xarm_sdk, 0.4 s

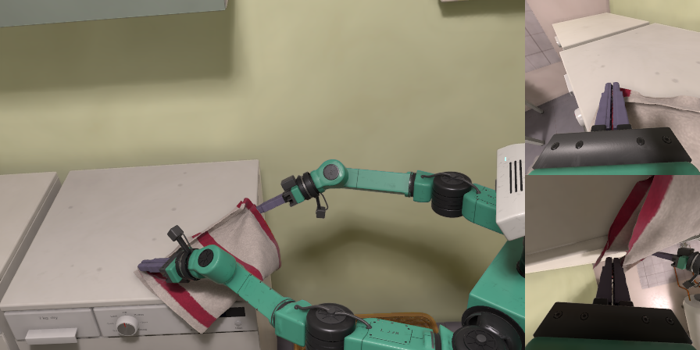R 733 24 882, 66 63 -41, -55 77 31, 2. L 808 333 888, 91 18 -38, 19 -98 0, 2. Camera -108 875 1799, 57 -60 -56, -76 -64 -8
right.set_servo_cartesian([732.6, 23.9, 882.2, 142.6, 59.0, -177.8])
right.set_gripper_position(20)
left.set_servo_cartesian([808.3, 333.2, 888.4, 180.0, -67.9, 11.0])
left.set_gripper_position(19)

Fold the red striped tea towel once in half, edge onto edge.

right.set_servo_cartesian([732.7, 24.1, 881.0, 142.2, 58.9, -178.2])
right.set_gripper_position(32)
left.set_servo_cartesian([808.1, 333.5, 886.7, 180.0, -67.9, 11.0])
left.set_gripper_position(0)
